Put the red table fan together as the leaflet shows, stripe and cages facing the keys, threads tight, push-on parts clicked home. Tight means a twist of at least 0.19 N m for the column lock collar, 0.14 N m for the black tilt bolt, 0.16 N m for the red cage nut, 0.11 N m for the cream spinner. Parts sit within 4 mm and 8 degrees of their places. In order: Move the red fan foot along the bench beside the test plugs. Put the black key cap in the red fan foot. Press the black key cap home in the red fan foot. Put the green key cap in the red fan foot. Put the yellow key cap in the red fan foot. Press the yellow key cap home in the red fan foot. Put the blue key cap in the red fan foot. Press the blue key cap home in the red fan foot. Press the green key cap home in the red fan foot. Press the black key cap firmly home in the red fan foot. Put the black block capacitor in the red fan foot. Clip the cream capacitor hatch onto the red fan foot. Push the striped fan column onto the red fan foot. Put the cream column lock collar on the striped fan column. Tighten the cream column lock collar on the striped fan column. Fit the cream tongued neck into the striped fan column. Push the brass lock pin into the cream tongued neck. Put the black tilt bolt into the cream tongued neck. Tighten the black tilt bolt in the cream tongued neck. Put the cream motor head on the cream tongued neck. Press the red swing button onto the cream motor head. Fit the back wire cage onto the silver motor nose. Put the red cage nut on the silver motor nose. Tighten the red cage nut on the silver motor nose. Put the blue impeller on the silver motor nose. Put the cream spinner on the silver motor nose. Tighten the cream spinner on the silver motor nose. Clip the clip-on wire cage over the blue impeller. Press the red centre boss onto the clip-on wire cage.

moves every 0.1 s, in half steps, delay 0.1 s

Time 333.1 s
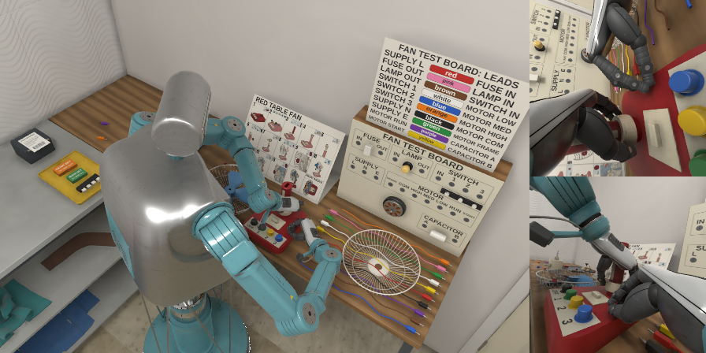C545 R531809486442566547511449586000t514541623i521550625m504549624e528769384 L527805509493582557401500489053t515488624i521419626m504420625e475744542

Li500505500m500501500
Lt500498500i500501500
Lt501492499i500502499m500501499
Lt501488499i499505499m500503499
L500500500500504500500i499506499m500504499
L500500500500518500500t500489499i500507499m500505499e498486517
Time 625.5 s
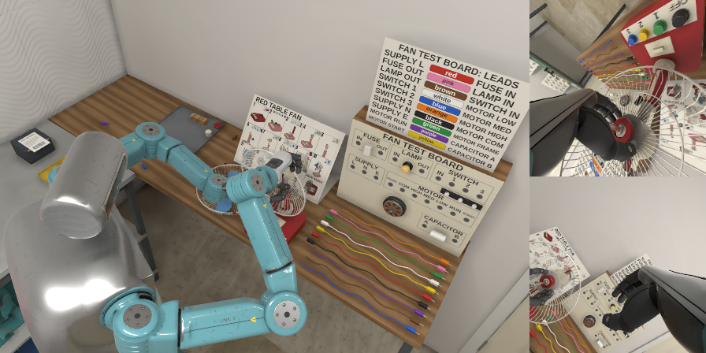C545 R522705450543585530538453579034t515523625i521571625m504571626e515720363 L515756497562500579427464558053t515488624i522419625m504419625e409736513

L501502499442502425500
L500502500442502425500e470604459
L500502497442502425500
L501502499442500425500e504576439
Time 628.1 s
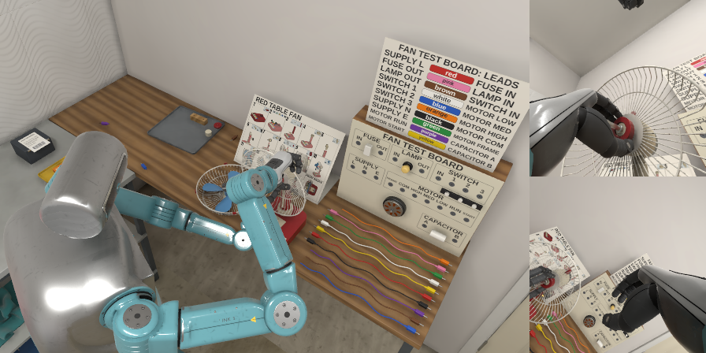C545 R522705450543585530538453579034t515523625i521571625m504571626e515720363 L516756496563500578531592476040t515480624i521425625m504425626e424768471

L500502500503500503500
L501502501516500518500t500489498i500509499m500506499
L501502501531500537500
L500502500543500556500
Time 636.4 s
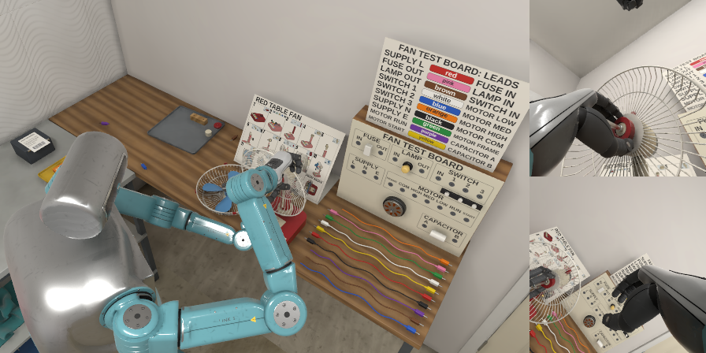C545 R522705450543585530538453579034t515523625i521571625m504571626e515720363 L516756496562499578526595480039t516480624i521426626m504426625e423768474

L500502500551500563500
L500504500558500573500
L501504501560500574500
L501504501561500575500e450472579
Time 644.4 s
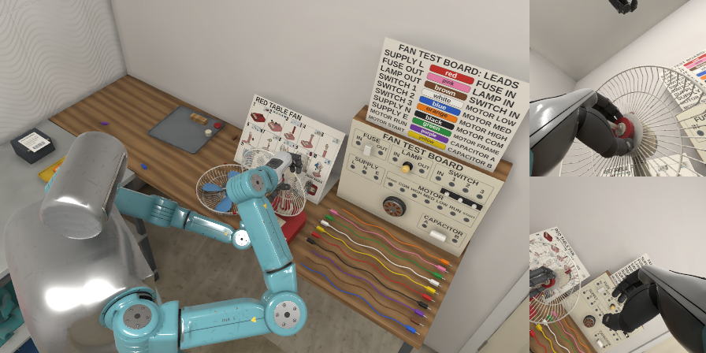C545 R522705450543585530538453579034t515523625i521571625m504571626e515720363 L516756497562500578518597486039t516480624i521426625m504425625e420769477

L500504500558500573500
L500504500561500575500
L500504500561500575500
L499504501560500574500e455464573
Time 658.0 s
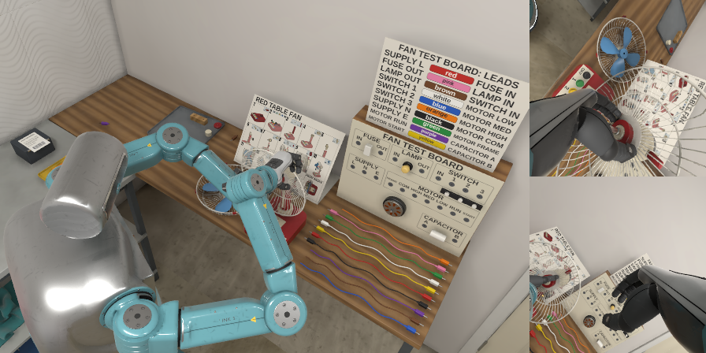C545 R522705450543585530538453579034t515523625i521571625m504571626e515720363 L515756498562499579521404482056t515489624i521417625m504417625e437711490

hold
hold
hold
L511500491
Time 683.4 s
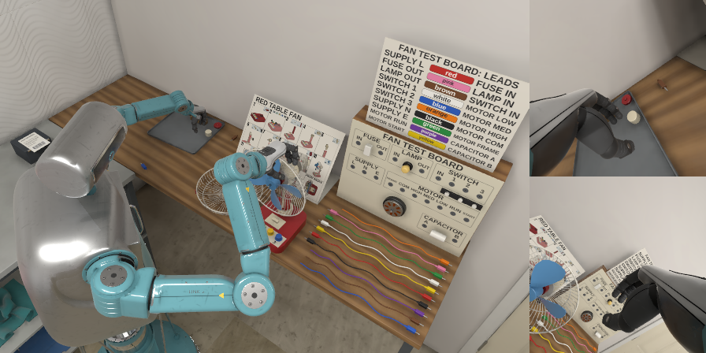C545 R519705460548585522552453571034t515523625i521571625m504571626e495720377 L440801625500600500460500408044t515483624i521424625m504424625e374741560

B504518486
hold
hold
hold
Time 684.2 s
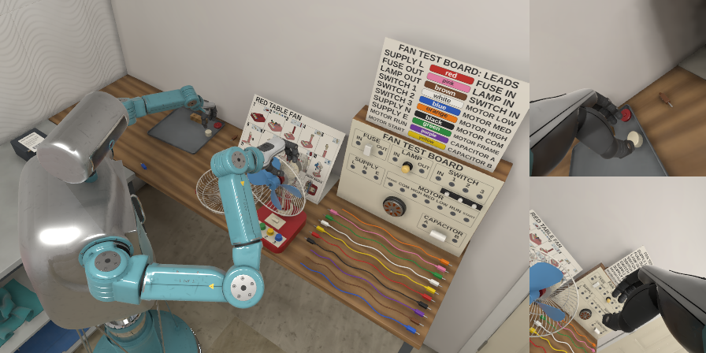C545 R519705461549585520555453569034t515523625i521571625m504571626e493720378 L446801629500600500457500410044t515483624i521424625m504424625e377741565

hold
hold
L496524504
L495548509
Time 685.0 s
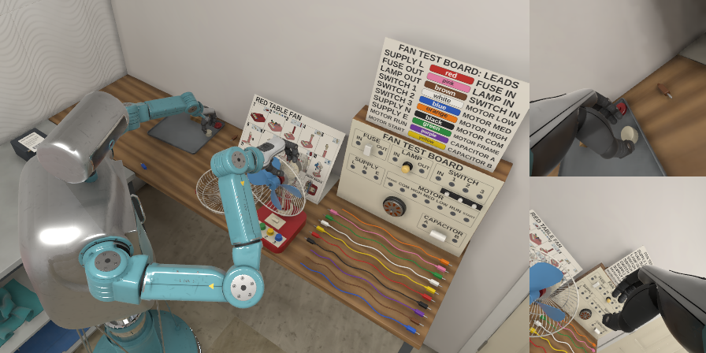C545 R519705461549585520555453569034t515523625i521571625m504571626e493720379 L444812631500600500457500410044t515483624i521424625m504424625e381746562

L500522500
hold
hold
Lt500497500i500503500m500503500
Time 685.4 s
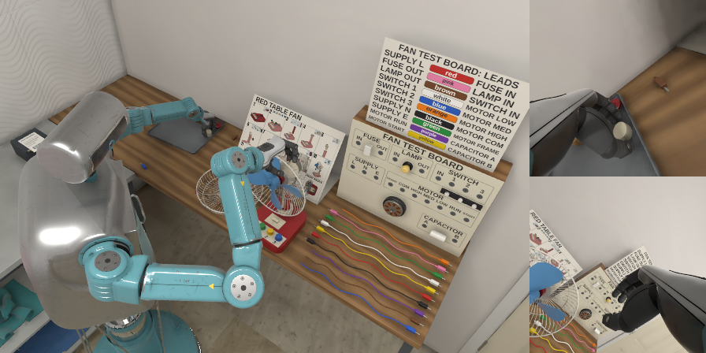C545 R519705461549585520555453569034t515523625i521571625m504571626e493720379 L444816631500600500456500410044t515483624i521424625m504424625e383748562

Lt500495500i500505500m500505500
Li500505500m500505500
Lt500496500i500505500m500505500
Lt500496500i500505500m500505500
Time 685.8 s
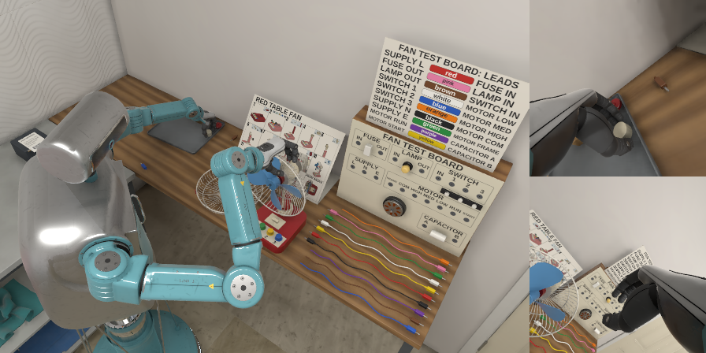C545 R519705461549585520555453569034t515523625i521571625m504571626e493720378 L444816631500600500457500410033t515478624i521429625m504430625e383748562

Lt500496500i500505500m500505500
Lt500496500i500505500m500505500
Lt500496500i500505500m500505500
Lt500501500i500505500m500500499
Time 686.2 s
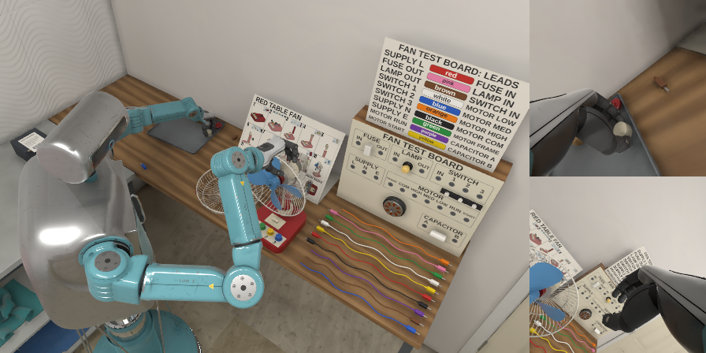C545 R519705461549585520555453569034t515523625i521571625m504571626e493720378 L444816631500600500457500410025t515475625i521435626m504435626e383747562

Lt500496499i500502499m500501499
Lt501489497i500505498m500503499
Lt501484496i500507497m500505499
Lt501489497i500506498m500504499
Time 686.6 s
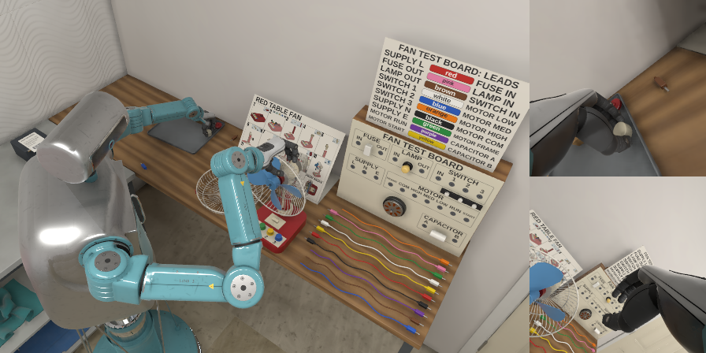C545 R519705461549585520555453569034t515523625i521571625m504571626e493720378 L444816631500600500457500410023t515474624i521436625m504435625e383747562

hold
hold
Lt501489498
hold
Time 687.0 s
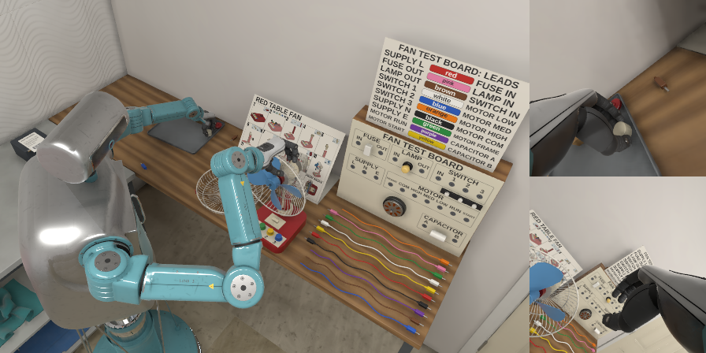C545 R519705461549585520555453569034t515523625i521571625m504571626e493720378 L444816631500600500457500410023t515473624i522436625m504435625e383747562

L500500497
Lt501488497i499507498m500505498
hold
hold
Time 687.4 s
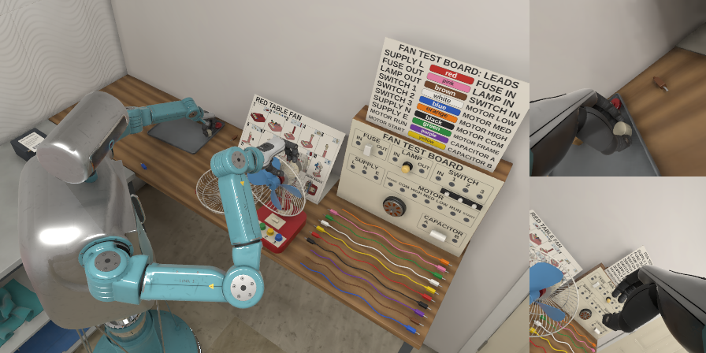C545 R519705461549585520555453569034t515523625i521571625m504571626e493720378 L444816631500600500457500410022t516473624i521436625m504435625e382747562

L500468500t501487497i500508498
L501434496
L500422476t501486497m501506498
L502430448t501485496i499509497
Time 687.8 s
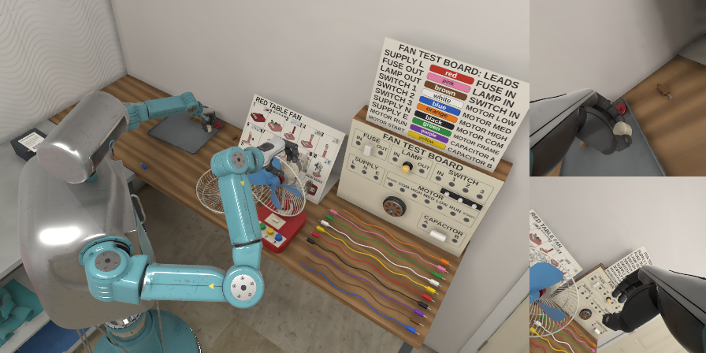C545 R519705461549585520555453569034t515523625i521571625m504571626e493720378 L445805629500600500457500410022t516473624i522436625m504435625e376743564

L505446415
L509460389500500500500
L512470375507502495500
L513476371512504492500e462470503
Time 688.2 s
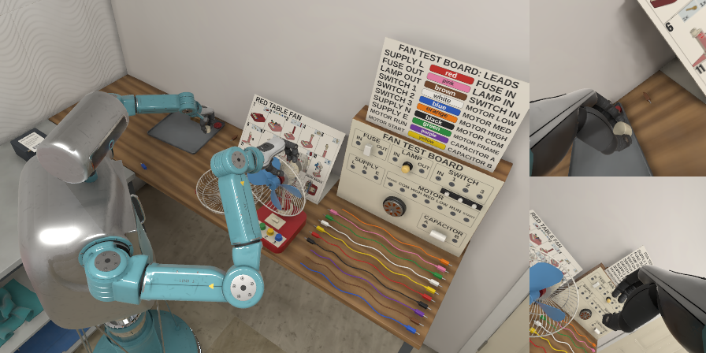C545 R519705461549585520555453569034t515523625i521571625m504571626e493720378 L446795607502600504456504410022t516473624i521436625m504435625e364736566

L514480369518508489500e477482501
L519480370522508488500e491504498
L521480370525508485500
L524480370526508483500
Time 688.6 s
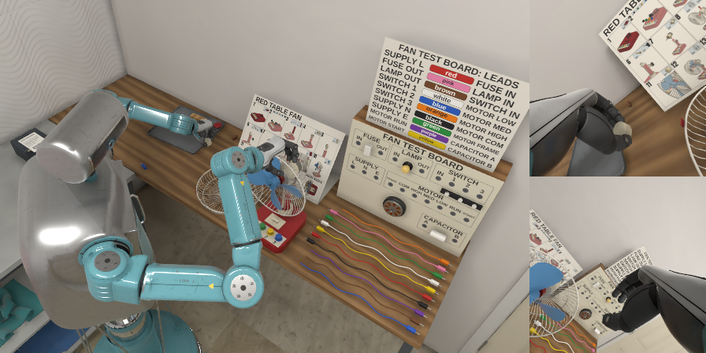C545 R519705461549585520555453569034t515523625i521571625m504571626e493720378 L450790580511597520453523415022t516473624i521436625m504435625e362736565

L524480370525508482500
L529478371525508482500
L530478373528508482500
L533476373529508480500e574594446
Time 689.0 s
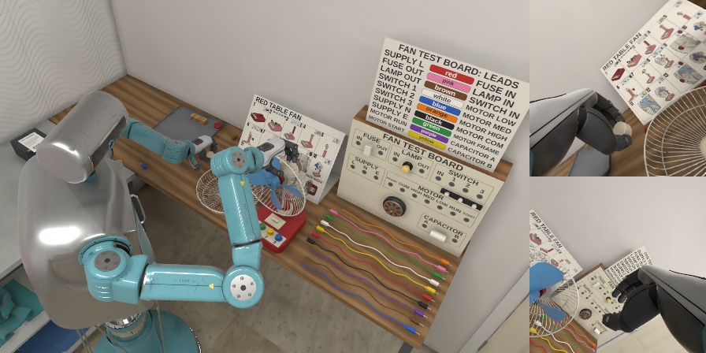C545 R519705461549585520555453569034t515523625i521571625m504571626e493720378 L456785554526589537452545425022t516473624i521436625m504435625e371754558

L537474374527508479500e578592433
L539474375529506478500e567600407
L540472377529506478500e550602380
L540472379529506478500e535592367
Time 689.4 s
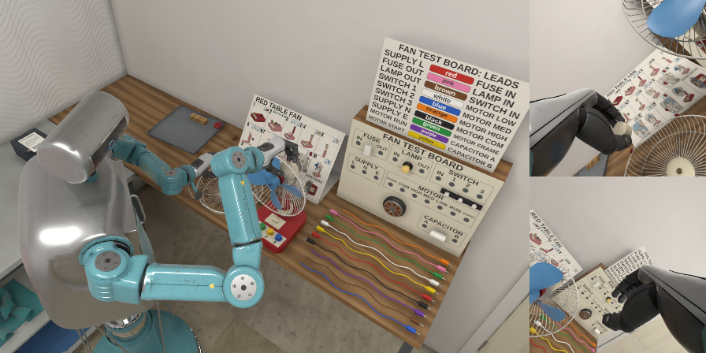C545 R519705461549585520555453569034t515523625i521571625m504571626e493720379 L465779528542574552458567438022t516473624i521436625m504435625e385774539

L542474386529504478500e527574370
L542474395527504479500e531548387
L545470400527504479500e546522412
L548470403527504476500e558506428
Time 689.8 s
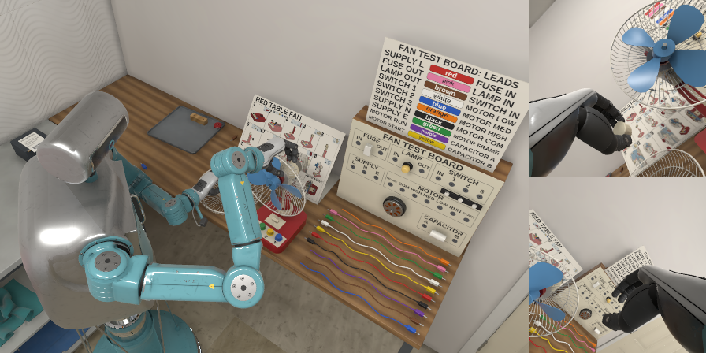C545 R519705461549585520555453569034t515523625i521571625m504571626e493720379 L474772506553555565469584454022t516473624i521436625m504435625e393785515

L553468404526504475500e565496435
L557466408526502475500e569488436
L567464415530500473500e577476437
L576464423531500472500e593456449
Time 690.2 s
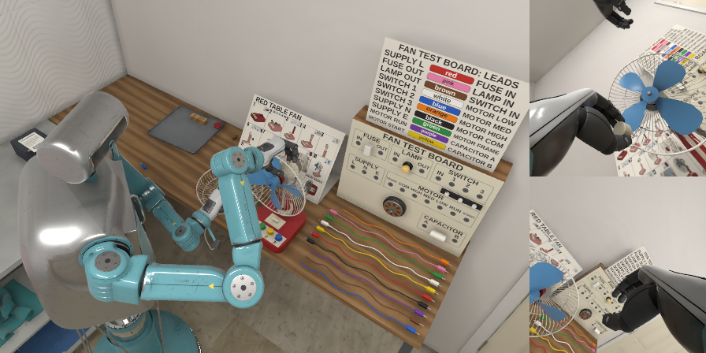C545 R519705461549585520555453569034t515523625i521571625m504571626e493720379 L487763486562529573487596474022t516473624i521436625m504435625e408783501

L574468449527500473500e595442470
L568474479523498478500e574448481
L555484505518498484500e546466488
L540492515512498490500
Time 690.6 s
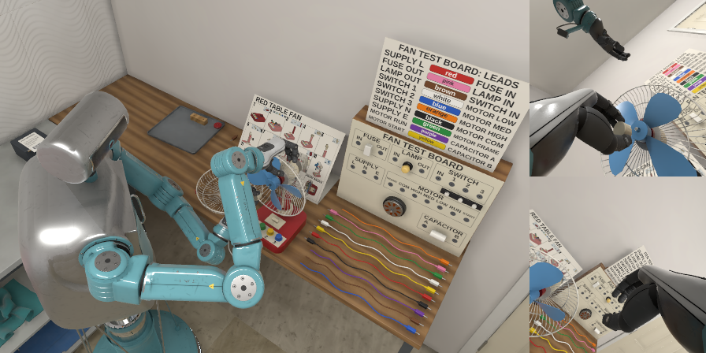C545 R519705461549585520555453569034t515523625i521571625m504571626e493720379 L502757480563504578504600492022t516473624i521436625m504435625e424772496

L523496516505500494500
L513498509503500497500
hold
L501500501
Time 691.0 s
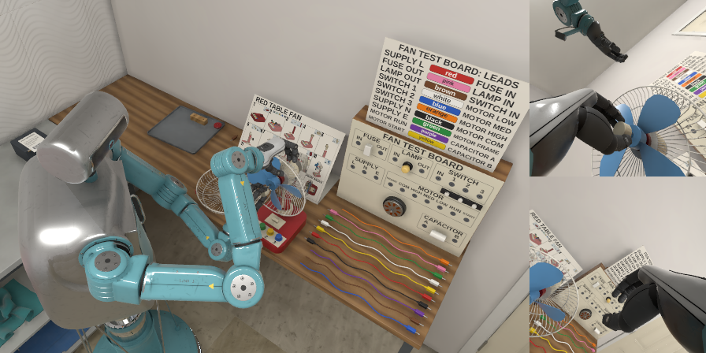C545 R519705461549585520555453569034t515523625i521571625m504571626e493720379 L505756482563499578508600495022t516473624i521436625m504435625e426771495

hold
Li500508498m500507497
hold
hold
L505500507
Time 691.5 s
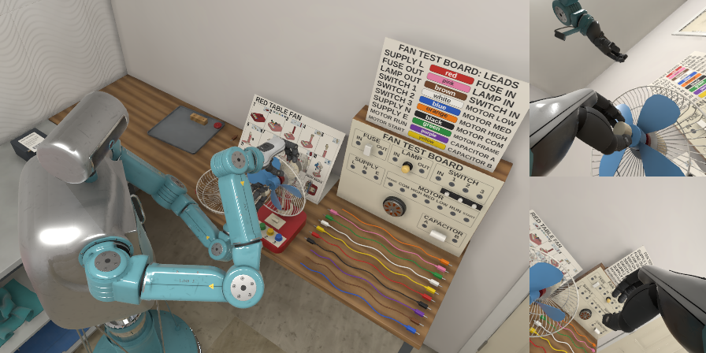C545 R519705461549585520555453569034t515523625i521571625m504571626e493720379 L505756482563499578507600495022t516473624i522436625m504436625e426771495

L510500512e509490508
L510500512e512486511
L507500510e510490509
L506500508e506494505
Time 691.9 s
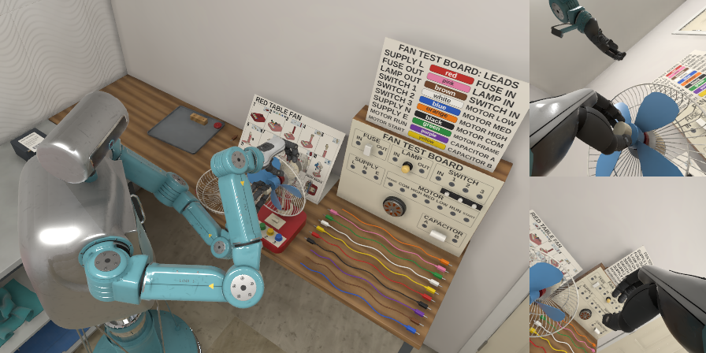C545 R519705461549585520555453569034t515523625i521571625m504571626e493720378 L507756485563499578507600495022t516473624i522436625m504436625e428769497

L506500508e504496504
hold
L505500507
hold
hold
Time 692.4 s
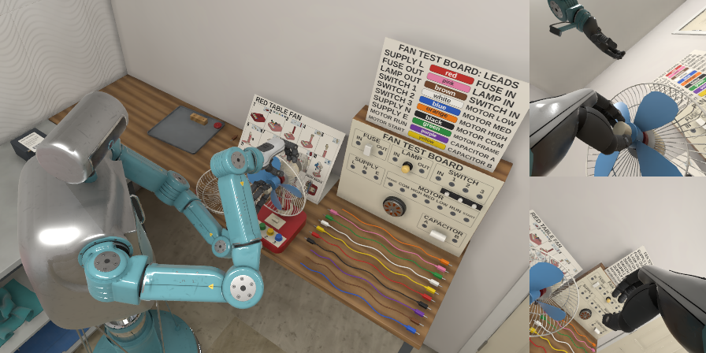C545 R519705461549585520555453569034t515523625i521571625m504571626e493720378 L507756485563499578508600495022t516473624i522437625m504436624e429768498

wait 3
L499500499
L493498493
L493498493
L494500495
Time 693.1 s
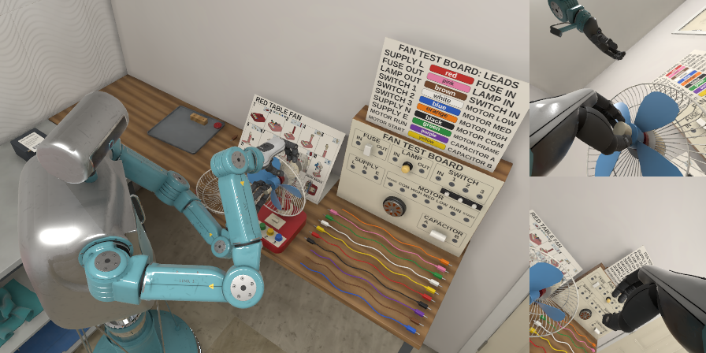C545 R519705462549585520555453569034t515523625i521571625m504571626e493720379 L507756484563499578507600495022t516473624i522437625m504436624e428769498

hold
hold
hold
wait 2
L503498503
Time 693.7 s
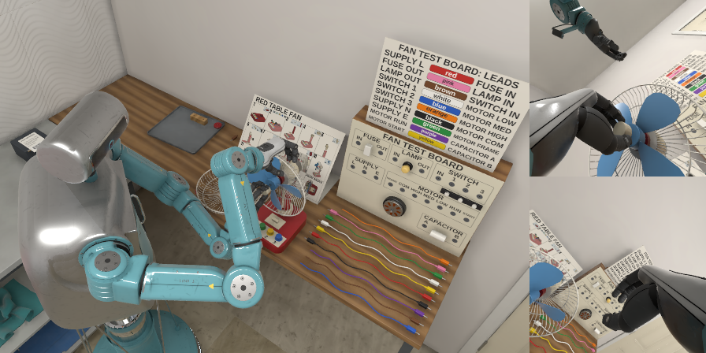C545 R519705461549585520555453569034t515523625i521571625m504571626e493720378 L506756484563499578507600495022t516473624i522437625m504436624e428769497

L504498504
L503498506
hold
L501500501
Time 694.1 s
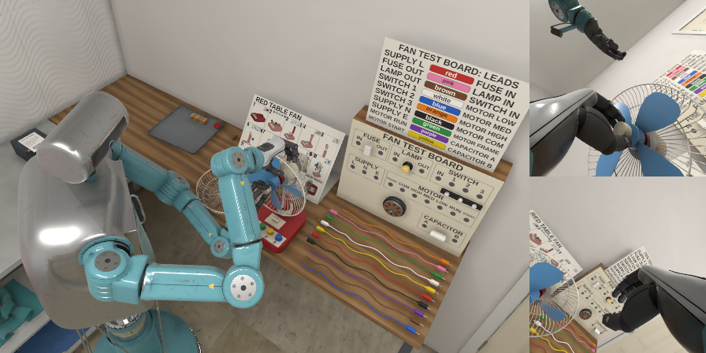C545 R519705461549585520555453569034t515523625i521571625m504571626e493720378 L507755485563499578507600495022t516473624i522437625m504436624e428769498

hold
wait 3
L503500503
L505500507
L506500508
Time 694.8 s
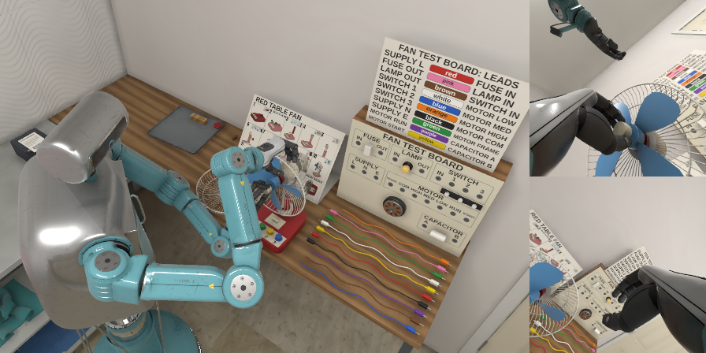C545 R519705461549585520555453569034t515523625i521571625m504571626e493720378 L507755485563499578507600495022t516473624i522437625m504436624e428768498

L505500507
L503500506
hold
hold
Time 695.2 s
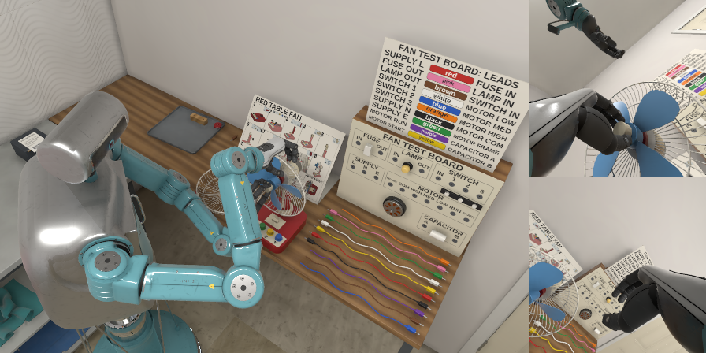C545 R519705461549585520555453569034t515523625i521571625m504571626e493720378 L508755487563499578507600495022t516473624i522437625m504436624e429768499

hold
L500500500
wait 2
L500502500515500519500t500486496i499507498m501506498
L501502499531500540500t500487497i499506498m501505498
L500502500545500558500t500488497
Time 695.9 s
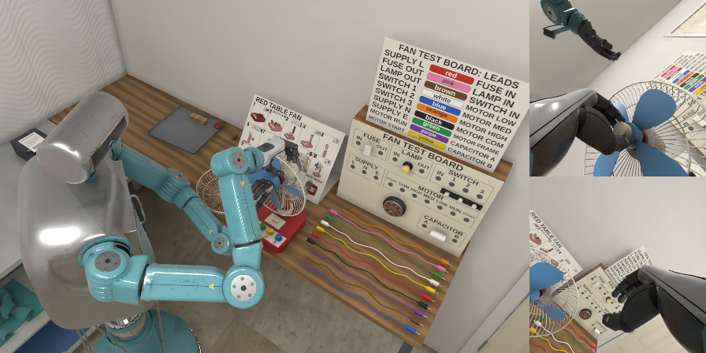C545 R519705461549585520555453569034t515523625i521571625m504571626e493720378 L508756486563499578493600506022t516473624i521436625m505436625e427769504

L501504501554500568500t500489497e484492583
L500504500560500574500i499505499
L500504500561498575500
L501502501561498575500t500490498e497472560
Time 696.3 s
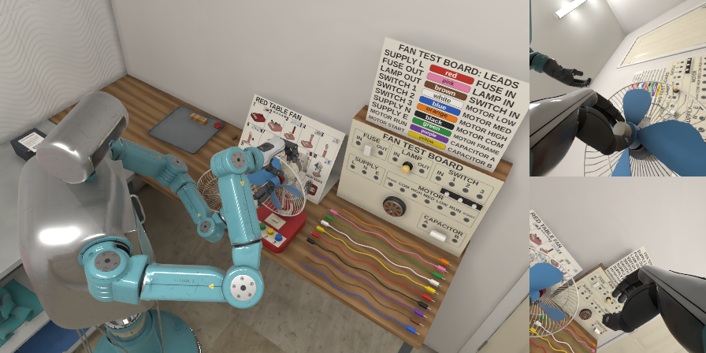C545 R519705461549585520555453569034t515523625i521571625m504571626e493720378 L508756486562500578445571544023t515473624i521436625m505435625e424766520

L501502501561500575500
L500502500561500575500e516458536
L499502501560500574500
L500502503560498574500e536446508
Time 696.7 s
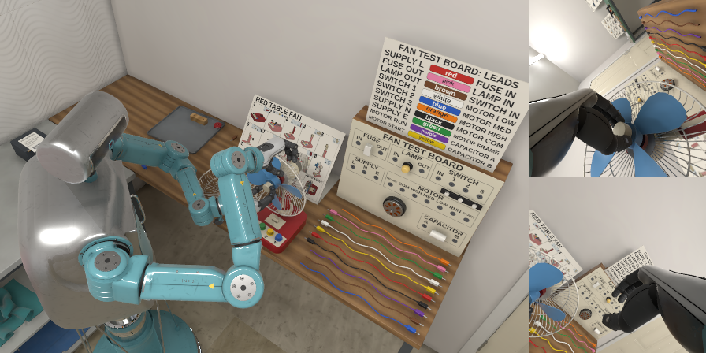C545 R519705461549585520555453569034t515523625i521571625m504571626e493720378 L508756487563499578422508563023t515474624i520436625m505436624e427758528

L501502501561498575500
L500502500560498577500
L499502501560498577500i500504499m500504499
L500502503560498577500
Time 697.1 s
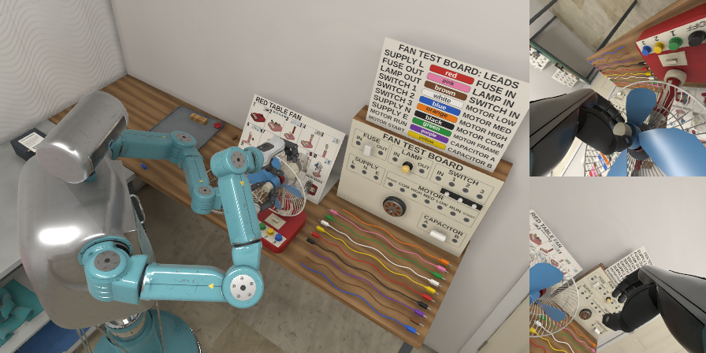C545 R519705461549585520555453569034t515523625i521571625m504571626e493720378 L508757487563499578437440550023t515474625i520437625m505436624e436746525

L501500501560498577500
L500500500560498577500
L500502500558498575500e540446436
L500502500551498563500e533444441
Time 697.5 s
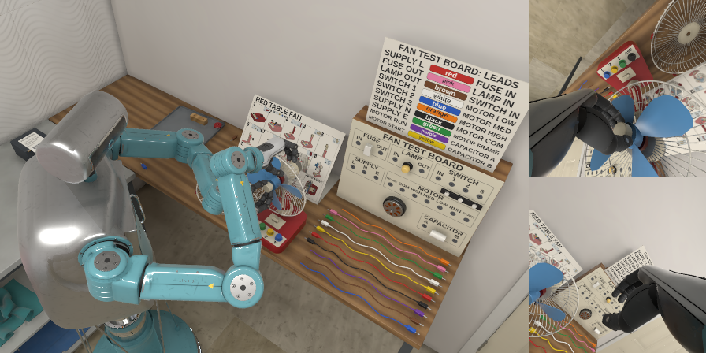C545 R519705461549585520555453569034t515523625i521571625m504571626e493720379 L507756487563499577483402512023t516475625i521437625m504437624e445735513

L501500501539498549500
L501500501521498527500
hold
L501502501501498501500
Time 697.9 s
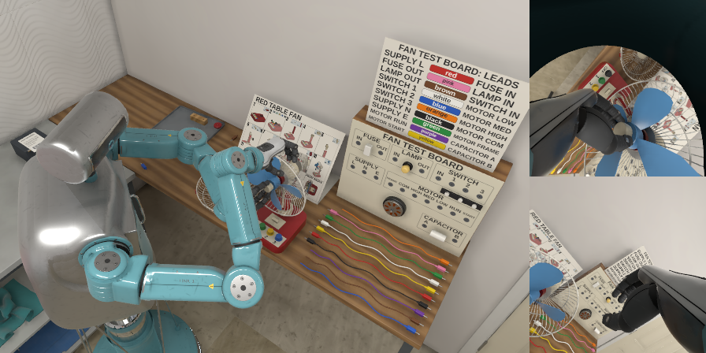C545 R519705461549585520555453569034t515523625i521571625m504571626e493720379 L507756487563499578506400494023t516475625i521437625m504437624e448729507

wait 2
Lt498491498i500503499m500502499
Lt499497500i500501500m500501500
Lt500501500i500499500m500499500
Lt500501500i500498500m500499500
Lt500501500i500498500m500498500
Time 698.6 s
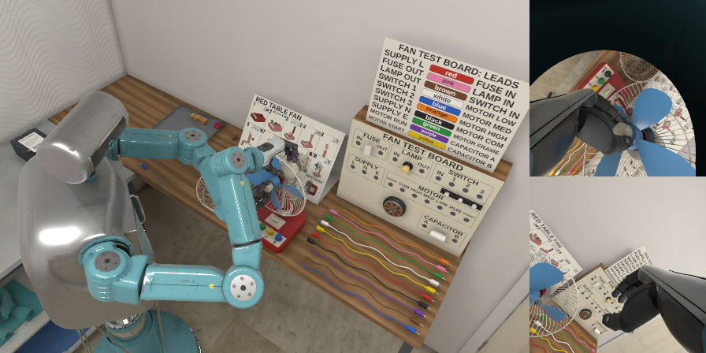C545 R519705461549585520555453569034t515523625i521571625m504571626e493720378 L507756487563499578506400494025t516477625i521436625m504436625e448729507

Lt500502500i500497500m500497500
Lt500505499i500493500m500493500
Lt499505499i500493500m500493500
Lt499502499
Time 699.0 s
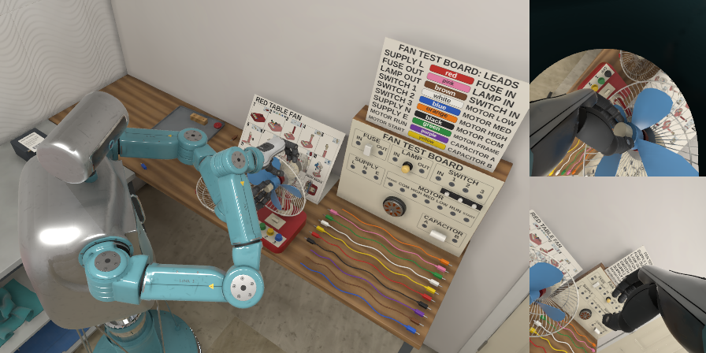C545 R519705461549585520555453569034t515523625i521571625m504571626e493720379 L507756487563499578506400494034t516480625i521431625m504431625e448729507

Lt499499500m500497501
L500500500497500497500i500499500
L501500499485500481500
L501502499470500462500
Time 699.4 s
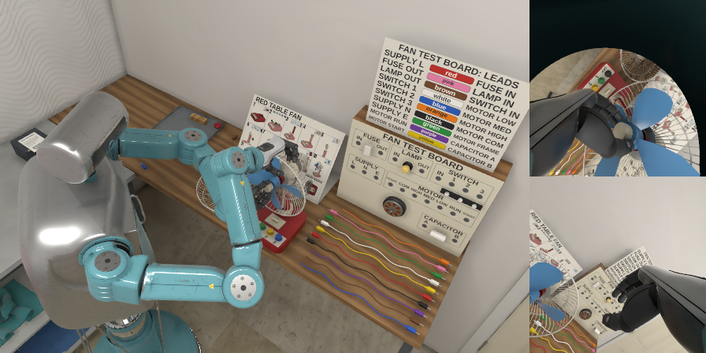C545 R519705461549585520555453569034t515523625i521571625m504571626e493720378 L507756487563499578504400496038t515480624i521427625m504427625e447730508

L500502500454500444500
L500502500446502432500e473530565
L501500499442502425500
L501500499440502426500
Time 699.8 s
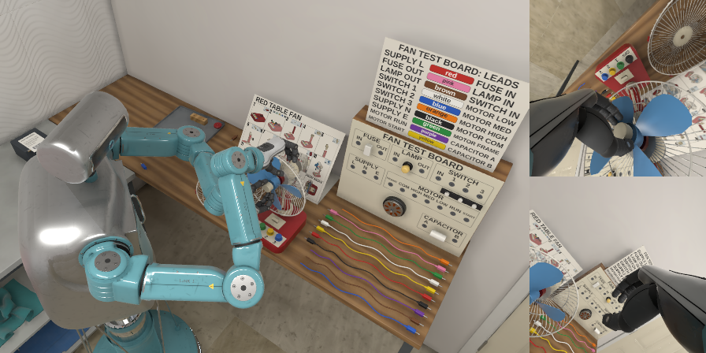C545 R519705461549585520555453569034t515523625i521571625m504571626e493720378 L508757487562499578461413530038t515480624i521427625m504427626e442737521

L501500499440502426500
L503500500440500426500
L501502499440500426500
L501500499442502425500e458558513
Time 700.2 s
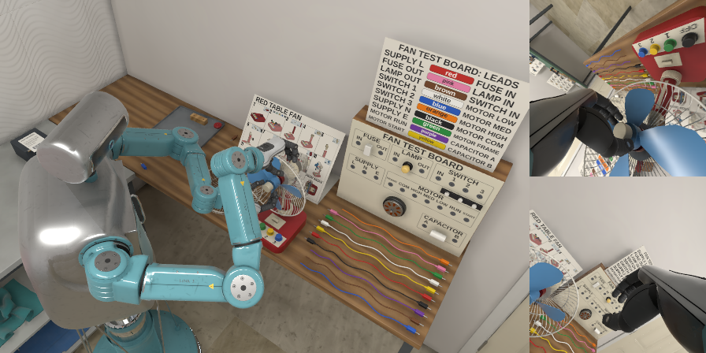C545 R519705461549585520555453569034t515523625i521571625m504571626e493720378 L508757487562500579426467558038t515480624i521427625m504427626e433749528

L501500499440502423500
L500500500440500423500e470552486
L500500500442500425500
L501500499442502425500e488540459
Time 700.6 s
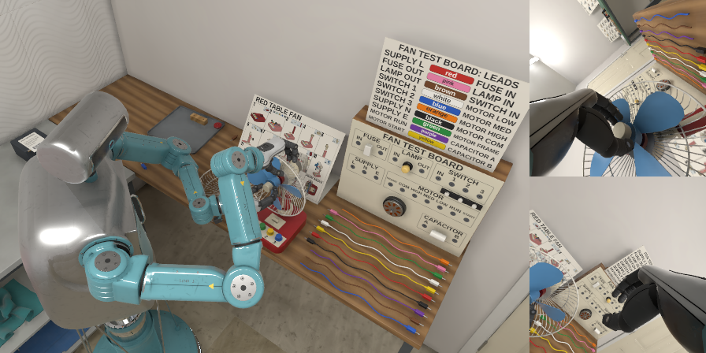C545 R519705461549585520555453569034t515523625i521571625m504571626e493720379 L508756487562500578427538558038t515480624i521427625m504427626e426761526

L501500499442500425500
L501500499442500425500
L500498500440500423500e514520423
L500498500442500425500
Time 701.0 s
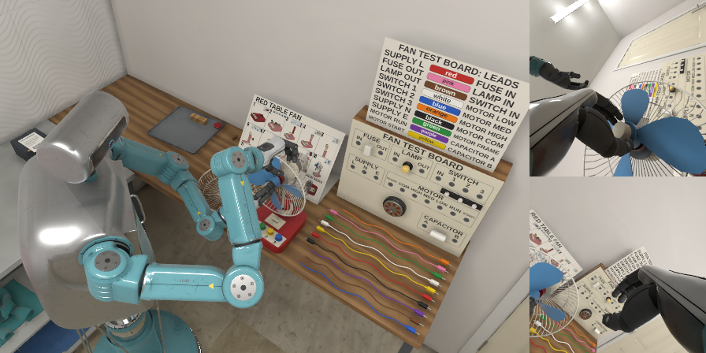C545 R519705461549585520555453569034t515523625i521571625m504571626e493720378 L508756487562500578465589528038t515480624i521427625m504427626e426767512

L499498499451502436500
L499498499463502452500t500497500i500502500m500503500
L500498500478500474500t500495500i500505500m500505500
L500500500t500495500m500506500
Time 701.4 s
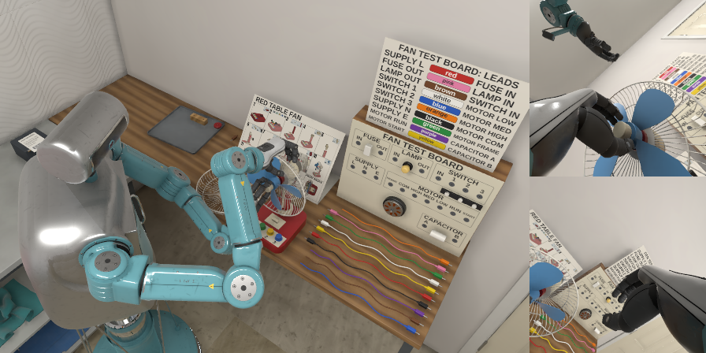C545 R519705461549585520555453569034t515523625i521571625m504571626e493720379 L508755487563499578506600497035t515479624i521428625m504428626e429768499

Lt500496500i500505500m500506500
Lt500496500i500505500m500506500
Lt500496500i500505500m500506500
Lt499501500i500505500m500500499
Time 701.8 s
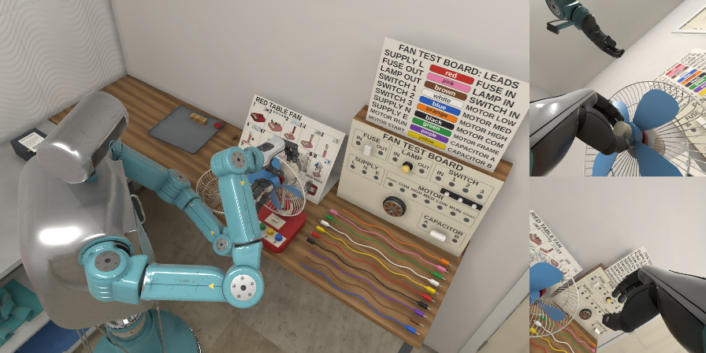C545 R519705461549585520555453569034t515523625i521571625m504571626e493720378 L508756487563499578507600495025t516474625i521434626m504435626e429768499

Lt500496499i500502499m500502498
Lt500492498i500503498m500503498
Li500503499m500504499
L500500500503500503500
L500500500515500519500i500504499
